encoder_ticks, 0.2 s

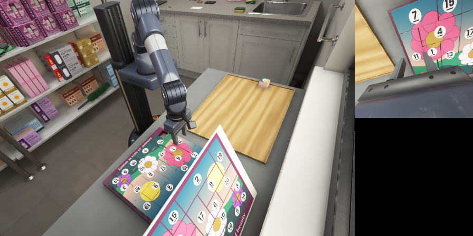R joints 38 60 55 0 65 -35, 529 -364 67, 0 0 -100, -4 -100 0, 48. Torso joints 556. Base. Camera 845 -746 653, -46 56 -69, 83 56 -10
2478,2729,2675,2046,2787,1647,48,556,0,0,2048

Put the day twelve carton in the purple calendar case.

2437,2698,2713,2046,2781,1691,48,556,0,0,2048
